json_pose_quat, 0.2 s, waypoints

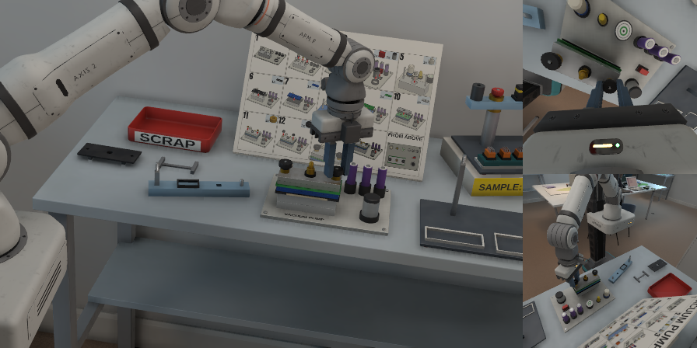R 446 -572 101, 0 0 -100, 45 -90 1, 24. Base. Camera -1063 -480 863, 89 3 -46, 7 -99 7
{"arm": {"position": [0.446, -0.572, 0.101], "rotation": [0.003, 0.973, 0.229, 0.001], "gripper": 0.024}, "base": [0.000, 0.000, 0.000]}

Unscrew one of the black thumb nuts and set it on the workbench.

{"arm": {"position": [0.446, -0.571, 0.101], "rotation": [0.006, 0.879, 0.477, 0.000], "gripper": 0.015}}
